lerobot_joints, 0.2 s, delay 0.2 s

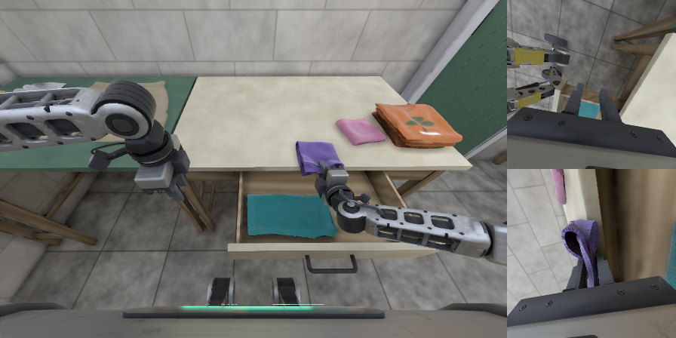R joints 37 57 -87 114 -38 -61 16, 472 -229 790, 95 1 -31, -31 -4 -95, 20. L joints 86 54 -90 131 86 -89 -8, 322 174 895, 0 0 -100, 100 8 0, 30. Torso joints 372. Base. Head 0 52. Camera 115 0 1238, 62 0 -79, 0 -100 0
{"right_j1.pos": 36.7, "right_j2.pos": 57.1, "right_j3.pos": -86.6, "right_j4.pos": 114.0, "right_j5.pos": -37.9, "right_j6.pos": -61.0, "right_j7.pos": 15.7, "right_grip.pos": 18, "left_j1.pos": 85.7, "left_j2.pos": 53.7, "left_j3.pos": -90.4, "left_j4.pos": 131.3, "left_j5.pos": 85.6, "left_j6.pos": -89.0, "left_j7.pos": -7.7, "left_grip.pos": 28, "t1.pos": 372.3, "forward.pos": 0.0, "left.pos": 0.0, "turn_left.pos": 0.0, "pan.pos": 0.1, "tilt.pos": 52.0}

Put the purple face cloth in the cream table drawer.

{"right_j1.pos": 37.8, "right_j2.pos": 57.9, "right_j3.pos": -86.1, "right_j4.pos": 115.8, "right_j5.pos": -34.0, "right_j6.pos": -61.0, "right_j7.pos": 13.8, "right_grip.pos": 10, "left_j1.pos": 85.7, "left_j2.pos": 53.7, "left_j3.pos": -90.4, "left_j4.pos": 131.3, "left_j5.pos": 85.6, "left_j6.pos": -89.0, "left_j7.pos": -7.7, "left_grip.pos": 28, "t1.pos": 372.2, "forward.pos": -0.2, "left.pos": -0.1, "turn_left.pos": 0.0, "pan.pos": 0.1, "tilt.pos": 52.0}
